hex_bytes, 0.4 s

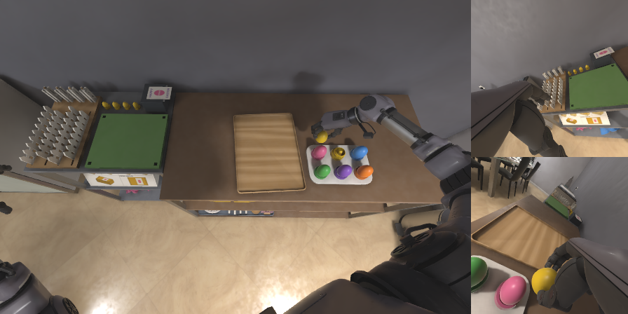R 367 728 398, 0 100 0, -99 0 17, 39, tips 15 19 124, 23 73 125, 5 73 125, -12 42 56, -28 40 51. L -583 485 114, 0 100 0, 49 0 -87, 96, tips 15 12 123, 26 -105 124, 5 -106 125, -16 -106 122, -40 -102 103. Camera 851, 0 92 38, 100 0 0

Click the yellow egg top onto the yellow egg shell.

8F03E58057F97F2687BEB800800800800800800800800800800800800800800800800800800800800800000800800800800800800800800800800800800800800800
